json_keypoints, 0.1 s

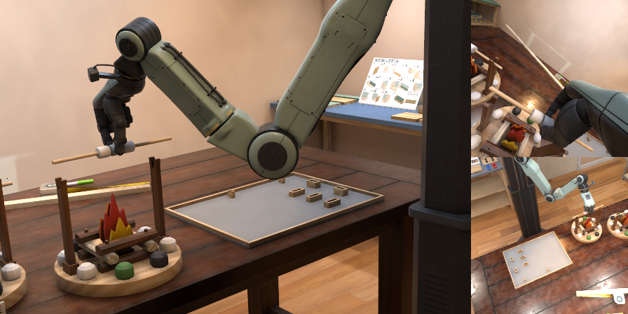R 556 294 1193, 0 -1 -100, 99 -16 0, 9, tips 20 36 148, 22 74 150, 8 54 76, -14 51 68. Base. Camera -618 1059 1504, 70 -67 -25, -70 -71 -5
{"arm": {"points": [556.7, 295.5, 1312.5, 542.2, 296.5, 1192.6, 570.4, 292.0, 1192.5], "thumb": [19.8, 36.1, 148.1], "index": [21.9, 73.7, 150.1], "middle": [8.5, 53.8, 76.2], "ring": [-13.7, 51.0, 67.7]}, "base": [0.0, 0.0, 0.000]}

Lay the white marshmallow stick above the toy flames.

{"arm": {"points": [551.8, 314.5, 1297.4, 541.4, 315.6, 1177.4, 561.2, 312.5, 1177.4], "thumb": [21.6, 52.7, 143.3], "index": [24.0, 57.8, 145.1], "middle": [8.5, 53.8, 76.1], "ring": [-13.7, 50.6, 68.1]}}
